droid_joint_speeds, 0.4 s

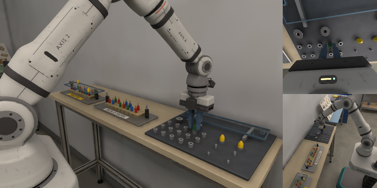R joints 10 36 99 0 46 -19, 606 -99 43, 0 0 -100, 15 -99 0, 18. Torso joints 506. Base. Camera 48 -515 373, 58 76 -29, 80 -61 -1

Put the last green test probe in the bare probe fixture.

[0.00, 0.00, 0.00, 0.00, 0.00, 0.00, 1.00, 0.000, 0.000, 0.000, 0.000]
